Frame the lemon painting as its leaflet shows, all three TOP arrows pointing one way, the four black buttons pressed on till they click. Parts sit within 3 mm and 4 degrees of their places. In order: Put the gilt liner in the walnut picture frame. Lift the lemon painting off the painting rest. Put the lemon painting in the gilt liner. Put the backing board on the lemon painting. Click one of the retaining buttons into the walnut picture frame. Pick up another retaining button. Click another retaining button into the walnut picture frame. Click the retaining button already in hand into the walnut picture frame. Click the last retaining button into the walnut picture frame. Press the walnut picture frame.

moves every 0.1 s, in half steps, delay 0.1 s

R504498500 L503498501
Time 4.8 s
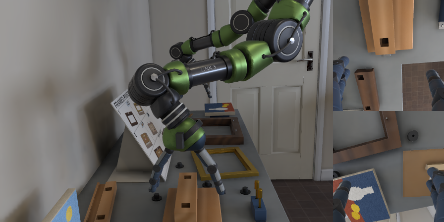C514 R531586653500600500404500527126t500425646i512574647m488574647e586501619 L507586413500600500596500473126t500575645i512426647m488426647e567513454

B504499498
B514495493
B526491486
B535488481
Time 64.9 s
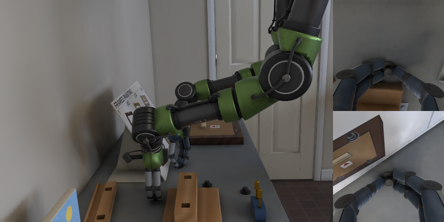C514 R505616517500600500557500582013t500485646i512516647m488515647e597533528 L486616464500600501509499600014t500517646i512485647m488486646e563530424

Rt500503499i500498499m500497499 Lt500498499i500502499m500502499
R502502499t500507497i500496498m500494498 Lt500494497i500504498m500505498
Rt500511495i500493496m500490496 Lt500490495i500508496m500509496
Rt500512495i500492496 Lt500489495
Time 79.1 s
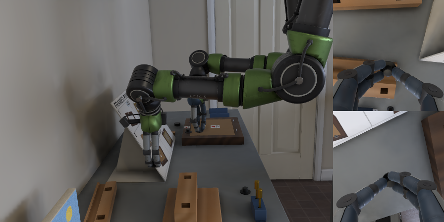C514 R526592540503600500544499590004t500489644i512508645m488513646e611532521 L487590464500600500509500600010t500514644i512487647m488486647e569531423

R609504622508556498500
R613508617507554496500
R617520608507550496500
R615534600505548497500
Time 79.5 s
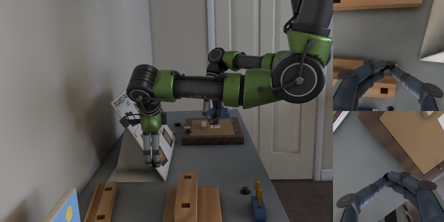C514 R543592562504600501572496570004t500489644i512508645m488513646e613530511 L487590463500600500509500600010t500514644i512487647m488486647e569531423

R606546588505542497500
R590550576505536497500
R568544554503526497500
R549536537504516499500
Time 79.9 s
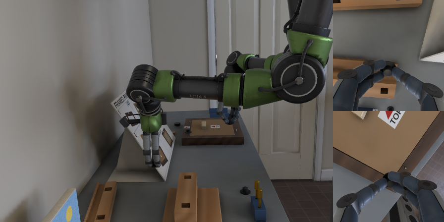C514 R561599577505600502587495549004t500489644i512508645m488513646e606530506 L487590463500600500509500600010t500514644i512487647m488486647e569531423

R528520520502508499500
hold
hold
R502500499m500489496
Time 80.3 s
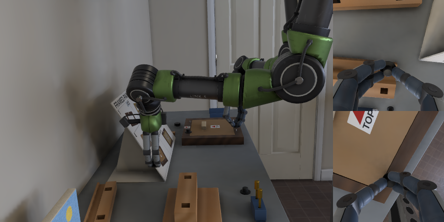C514 R567603582506600502590494542004t500489644i512508645m488513646e603531507 L487590464500600500509500600010t500514644i512487647m488486647e569531423

hold
Rt500510496i500497499m500487495
R502502499t500514494i500494497m500484493
R502506499502502499500
R502510499i500494498
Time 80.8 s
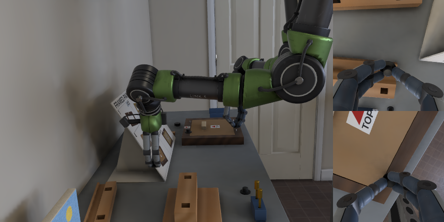C514 R567604582506600502590493542003t500490644i512507644m488513646e603531507 L487590464500600500509500600010t500514644i512487647m488486647e569531423

R501512498i500495499
R501512498i500496499
R502512499
R502512499t500512495m500485494
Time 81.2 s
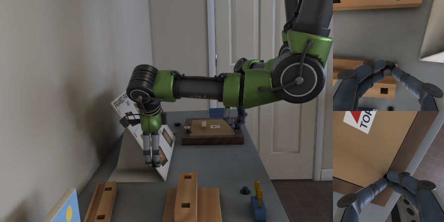C514 R567606582506600503591493541003t500490644i512507645m488513646e603531507 L487590463500600500509500600010t500514644i512487647m488486647e569531423

R502512499
R502514499t500511495i500498499m500486494
R502514501
R502512501m500487494
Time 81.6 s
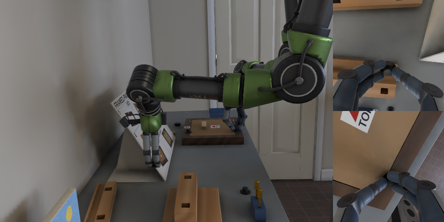C514 R567608582506600503591493542003t500489645i512507645m488512646e603531507 L487590463500600500509500600010t500514644i512487647m488486647e569531423

R502514501i500498499m500488495
R502518501m500487494
R502520501t500513495i500496499m500485494
R502500501t500517492i500491496m500486496
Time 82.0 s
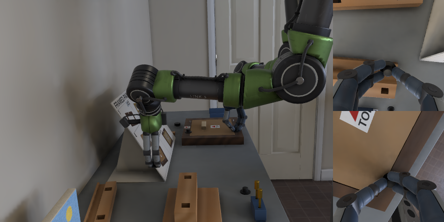C514 R567608582506600503591493542003t500490644i512507644m488513645e603531508 L487590463500600500509500600010t500514644i512487647m488486647e569531423

hold
Rt500517491m500485495
hold
hold
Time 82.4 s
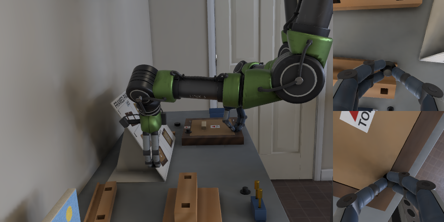C514 R567608582506600503591493541002t500490644i512506644m488513646e603531508 L487590464500600500509500600010t500514644i512487647m488486647e568531423

hold
R504498501
R504496501t500516492i500494497m500486495
hold
